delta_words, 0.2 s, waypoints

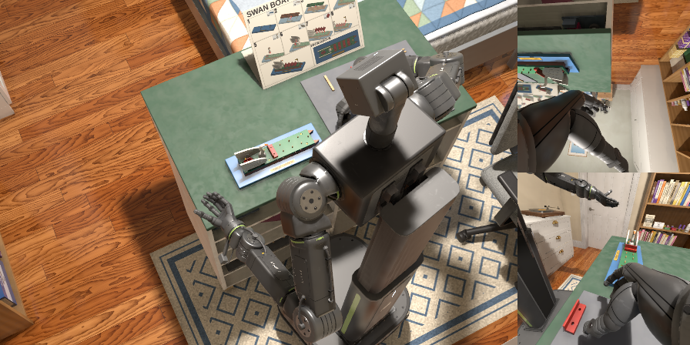R 259 1791 1057, 22 82 -53, -92 0 -39, 44, tips 13 0 104, 12 78 105, 6 36 62, -8 34 55, -18 33 50. L -211 1631 705, -85 -28 45, -12 -72 -68, 81, tips 13 10 103, 18 -89 104, 3 -90 105, -11 -90 102, -24 -88 86. Base. Camera 1866, -2 90 44, 100 3 0

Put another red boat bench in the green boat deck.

R right 17 down 11 near 2 ccw 3 close 1t500500500i500499500m500500500r500500500l500500500 L left 1 tipaway 1t500500500i500500500m500500500l500500500 B500500500
